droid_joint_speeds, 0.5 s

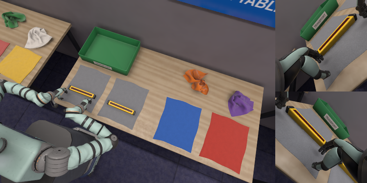R joints 36 39 -55 132 52 -121 115, 383 -108 37, 0 0 -100, 100 -2 0, 38, tips 12 14 105, 18 64 105, 4 65 105. L joints 52 44 -70 130 56 -114 125, 391 92 38, 1 0 -100, -100 2 -1, 38, tips 13 -14 104, 18 -65 105, 4 -64 105. Torso joints 244. Base. Camera 252 -554 1122, 32 12 -94, 36 -93 0

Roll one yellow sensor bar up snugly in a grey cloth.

[-0.02, 0.01, -0.05, -0.06, -0.11, 0.12, -0.05, 0.52, 0.000, 0.000, 0.000, 0.000, 0.000, 0.000, 0.000, 0.000, 0.000, -0.04, -0.02, -0.04, -0.04, -0.10, 0.06, -0.02, 0.53, 0.000, 0.000, 0.000, 0.000, 0.000, 0.000, 0.000, 0.000, 0.000, 0.000, 0.000, 0.000, 0.000]
